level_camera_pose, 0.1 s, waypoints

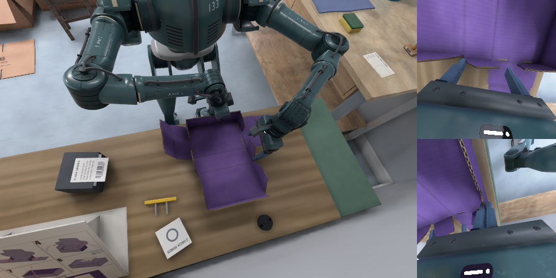R 107 628 366, 30 95 8, -22 -1 97, 3. L 217 637 246, -24 97 -8, -10 6 99, 88. Base. Camera 1463, 7 92 38, 100 -8 0
R527657341530595508478499597003 L554659312476597492490506599088 B500500500

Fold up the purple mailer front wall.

R527659341531595507479500598000 L554659315470595494500507600085
